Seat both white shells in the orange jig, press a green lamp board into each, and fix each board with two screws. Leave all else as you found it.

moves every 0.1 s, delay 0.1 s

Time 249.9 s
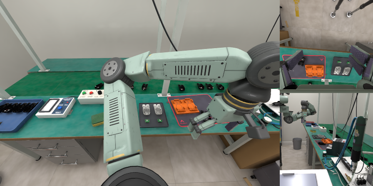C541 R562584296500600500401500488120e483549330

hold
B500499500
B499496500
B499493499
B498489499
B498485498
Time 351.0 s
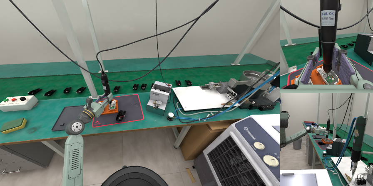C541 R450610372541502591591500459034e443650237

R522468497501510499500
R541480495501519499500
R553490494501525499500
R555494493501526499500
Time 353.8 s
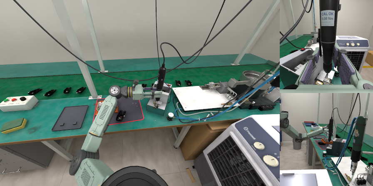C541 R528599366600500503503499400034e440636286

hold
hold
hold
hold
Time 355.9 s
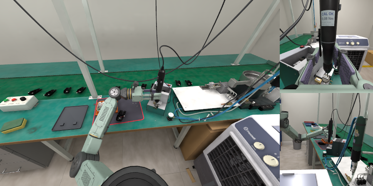C541 R528602365600500502502499400035e441637285

R500494500
R500488500
R500488499
hold
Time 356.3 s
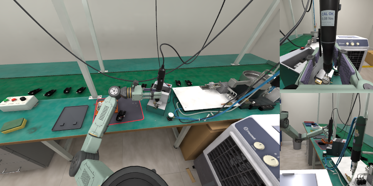C541 R528599365600500502502499400035e440636286

hold
hold
hold
R489499497e495498494
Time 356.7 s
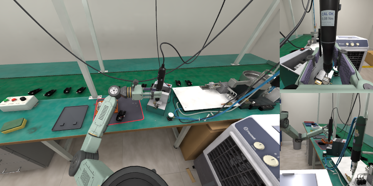C541 R528599365600500503503499400035e440636286

R478498494500499499508e492499487
R463497493501493499500
R456499495501487500500
R452500498500481500500
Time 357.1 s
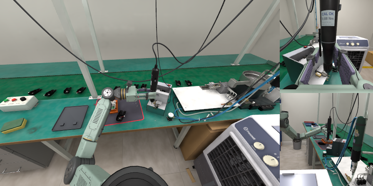C541 R514599363599500512512500401035e436638276

R452501501500478500500
R453501502500477500500
R453501502500477500500
R452501502500476500500
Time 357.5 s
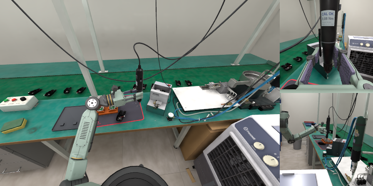C541 R497599363592500540540500408035e435642262

R452501502500476500500
R451501502500475500500
R451502502500476500500
R452501501500476500500e508506471
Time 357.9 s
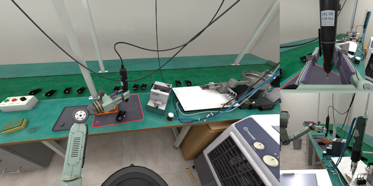C541 R477600364573500569569500427036e438646246

R451501502500476500500e508505473
R451501501500475500500e508504476
R452502501500476500500e509504480
R451502501500476500500
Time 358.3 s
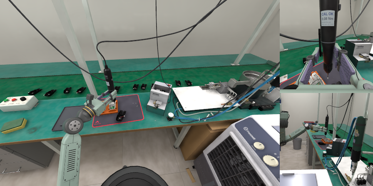C541 R457601365545500589589500455036e442648236

R452502501501477500500
R459507501501480500500
R468513500500484499500
R482517500500490499500
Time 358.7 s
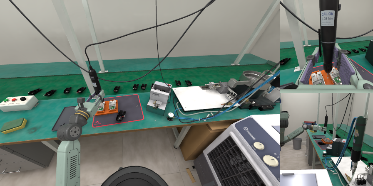C541 R439604365516500599599500484036e446651230

R492516500
R499510500500499500500
R500503500
hold
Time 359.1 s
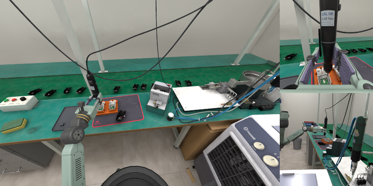C541 R436609365510500600600500490036e452655230

R500499500
hold
hold
hold
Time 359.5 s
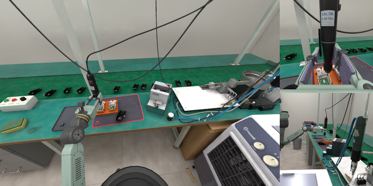C541 R436609365510500599599500490036e452655230

hold
R499506500501500499508
R499512499
R499512499
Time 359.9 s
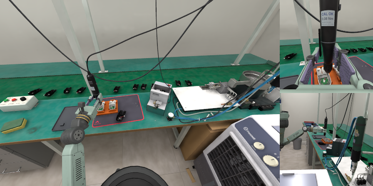C541 R436611365510500599599500490036e452655230

R500507500
R500503500
hold
R500500500500500499500
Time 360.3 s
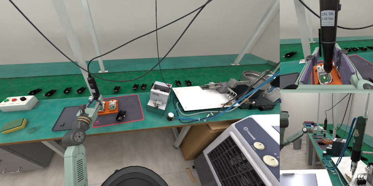C541 R435614365510500599599500490036e455657229

R500499500
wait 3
R500500499500500499490
R501500499
R501500498
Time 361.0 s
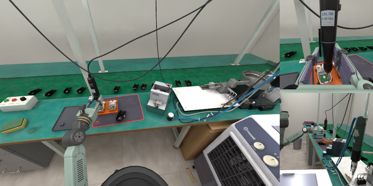C541 R435614365510500599599500490035e455657229

R501500498
R500501498
R500502499
R500503499
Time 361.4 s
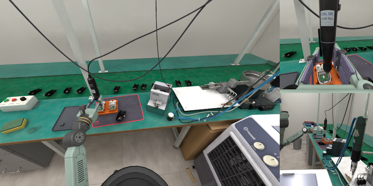C541 R436614365510499599600500490033e456657228

R500503499500500499504
R500503500
R500503500
hold
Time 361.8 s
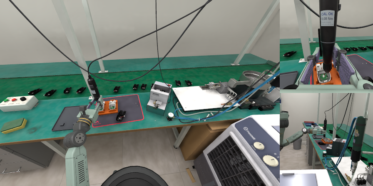C541 R436615365510499600600500490033e457658228

hold
hold
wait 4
R500498501499500500509
R499493503
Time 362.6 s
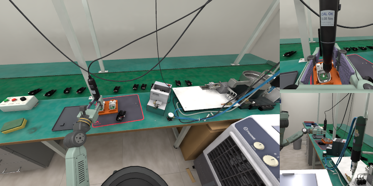C541 R436615365510499600600500490033e457658228

R499483502
R502472500501501499500
R513467499501506499500
R526469499501512500500
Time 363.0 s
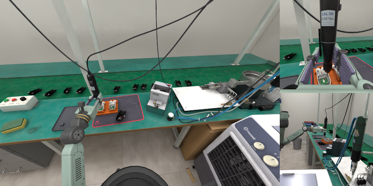C541 R437608365511500599599500489035e452655230

R539478499501519500500
R548489499501524500500
R553496499500527499500
R553497498500526499500
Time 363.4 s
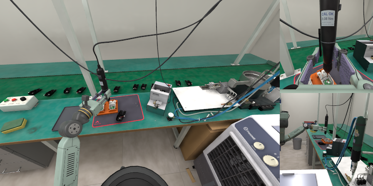C541 R453600365539500592592501461035e442648232

R553497498500526499500
R554497498500527500500
R553497498500527500500
R552497498500526499500
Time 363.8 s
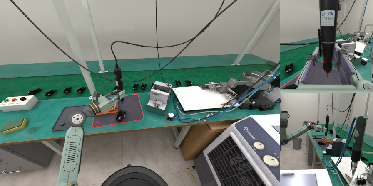C541 R475599364570501571571500430035e437645241

R553497497500526499500
R553497497500526499500
R552497497500526500500
R552497498500526500500
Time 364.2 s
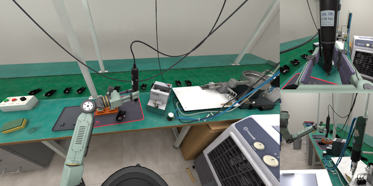C541 R500598363593501535535500407035e434640262

R549497498500524500500
R548498499499522499500
R542500503499516499500
R536502507500509500500
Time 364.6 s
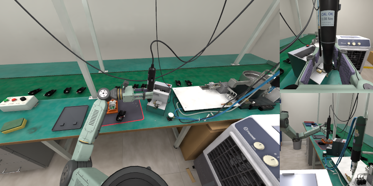C541 R519598363600500505505499400035e436635281

R528503508
R520502508
R511501505
hold
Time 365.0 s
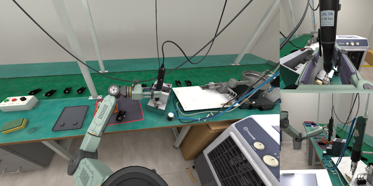C541 R528599366600501502502500400035e439635286

hold
hold
hold
hold
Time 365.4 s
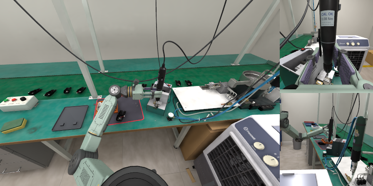C541 R528599366600501503503500400035e439635286

hold
hold
hold
hold
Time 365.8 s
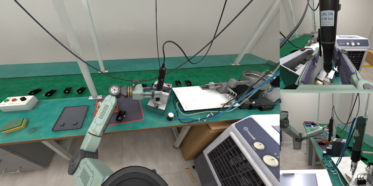C541 R528599366600501503503500400035e439635286

hold
R500500500500500499508
R500504501
R500507502
R500508502
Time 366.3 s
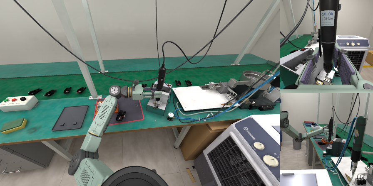C541 R528600366600500503503500400036e440635286

R500506501
R500505500
R499503500
hold
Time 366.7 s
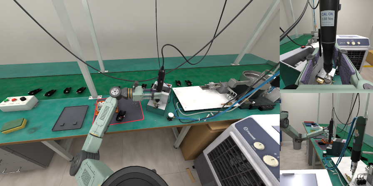C541 R528603367600500503503500400036e441637286

hold
R500498500
R500495499
R499495497
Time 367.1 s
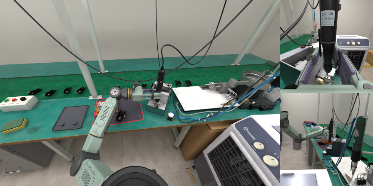C541 R528603367600500503503499400036e441637286

R498497496
R498501497
R499502499
R500502499
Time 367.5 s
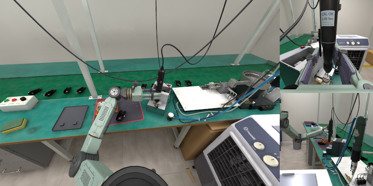C541 R527602366600500503503500400036e440637285

R500500500
R501494500
R501489500
R500489500
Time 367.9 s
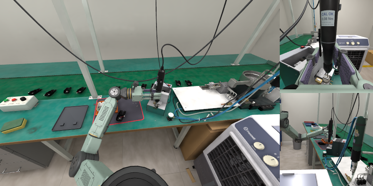C541 R528601366600500503503499400035e440637285

hold
R500498500
hold
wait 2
R489499497
